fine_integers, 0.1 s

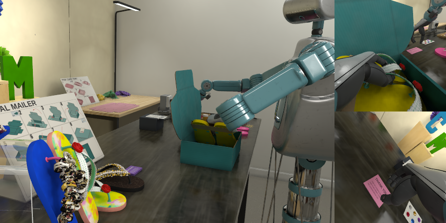R 600 -324 978, -6 -4 -100, 95 31 -7, 35, tips 15 22 124, 21 72 126, 4 72 125. L 390 -52 998, 6 -54 -84, -100 3 -9, 0, tips 16 -49 121, 21 -57 123, 4 -40 121. Base. Camera 156 1266 1337, 33 -92 -19, -94 -35 4
59956,-32388,97773,-18325,-25187,1082,3478,1517,2198,12441,2093,7161,12562,424,7190,12543,39038,-5214,99826,18646,-19792,6459,0,1596,-4914,12067,2118,-5746,12330,430,-4029,12146,0,0,0

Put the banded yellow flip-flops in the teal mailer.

59968,-32426,97807,-18332,-25188,1081,3455,1512,2214,12442,2092,7182,12566,423,7182,12547,39116,-4011,98426,18668,-19793,6468,0,1594,-6089,11496,2046,-4716,11918,524,-3747,11961,3,-2,0
